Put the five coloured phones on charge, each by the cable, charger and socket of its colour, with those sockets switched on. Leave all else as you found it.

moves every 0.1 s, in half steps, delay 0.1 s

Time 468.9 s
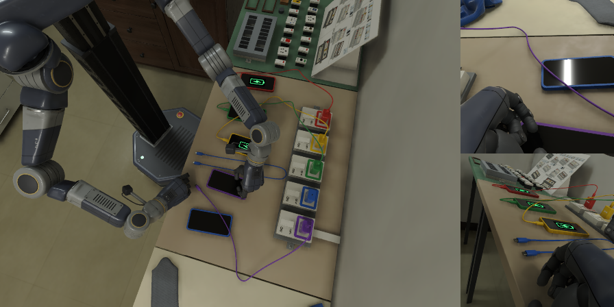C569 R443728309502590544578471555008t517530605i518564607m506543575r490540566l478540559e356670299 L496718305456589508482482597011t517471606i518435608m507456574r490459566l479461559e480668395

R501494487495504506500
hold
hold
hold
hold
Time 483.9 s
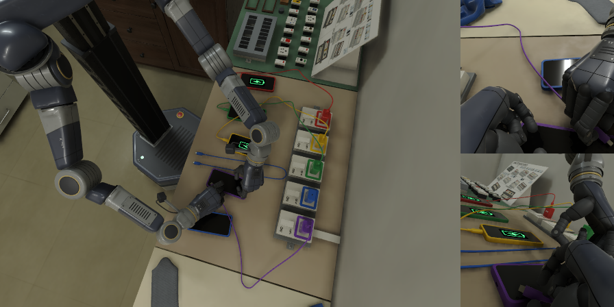C569 R476727304523583552578453541009t518530606i518564607m506544574r490540566l479539559e383673299 L496718305456589508482483597011t517471606i518435608m507456574r490459566l479461559e480668395

Rt499503501i500497501
Rt499505500i500496501
Rt500505500i500495501
R499504506i501495500
Rt500501500i501494500
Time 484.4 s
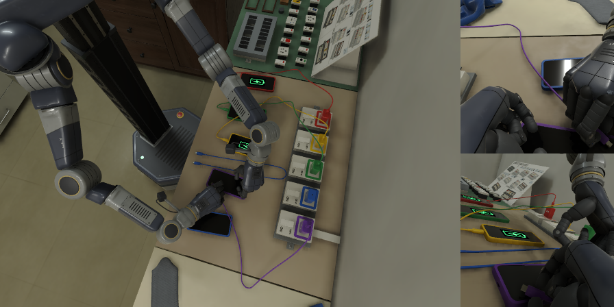C569 R476728305523582552578453541002t518535607i518560609m507544574r490540566l479539559e382674299 L496718305456589508482482597011t517471606i518435608m507456574r490459566l479461559e480668395

Rt500497500i500499499
Rt501506495i502491494m500500498r500500498l500500499
Rt502516490i504484488m500500497r500500497l500500497
Rt503522486i505479485m500500497
Rt502518490i504482488m500500497r500500497
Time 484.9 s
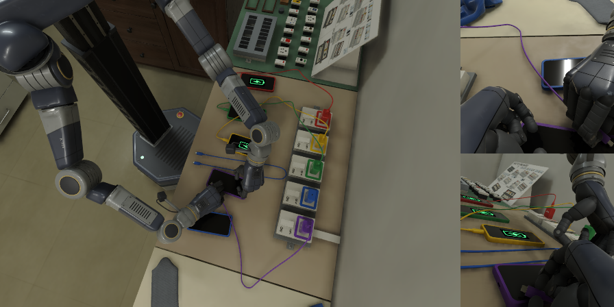C569 R476728305523582552578452541001t518535605i518558607m507544572r490540564l479539557e383674299 L496718305456589508482482597011t517471606i518435608m507456574r490459566l479461559e480668395

R499502503t502517490i504483489m500500497r500500497l501501498
Rt502519488i504481486m500500497l501501498
Rt502521486i505479484m500500497r500500497l501501498
Rm500500497l500500498
Rm500500497r500501497l500500498
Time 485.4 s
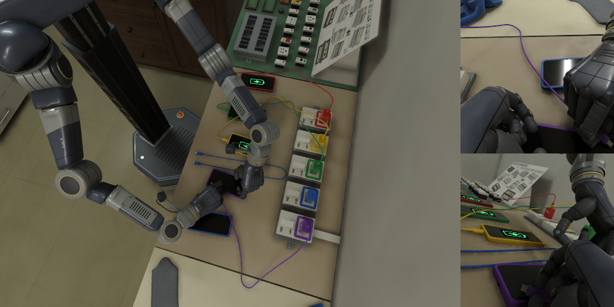C569 R476728305523582552578452541001t518535605i519558608m507544568r490540560l479540554e383674299 L496718305456589508482482597011t517471606i518435608m507456574r490459566l479461559e480668395

Rm500500497l500500498
hold
R499500506m500501498r500501498l500501498
R499498506
R499492506
